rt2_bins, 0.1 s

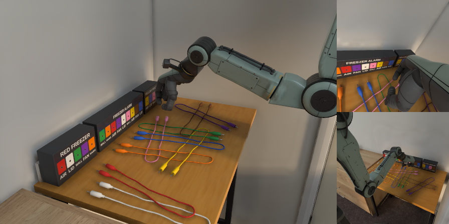R 595 7 93, 17 21 -96, 78 -63 0, 12, tips 22 33 129, 24 76 130, 8 53 89, -13 48 80. Camera 131 798 494, 44 -80 -41, -88 -48 0

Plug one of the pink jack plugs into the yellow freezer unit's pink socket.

0 128 128 128 128 128 128 232 128 130 128 128 128 128 128 129 129 128 128 128
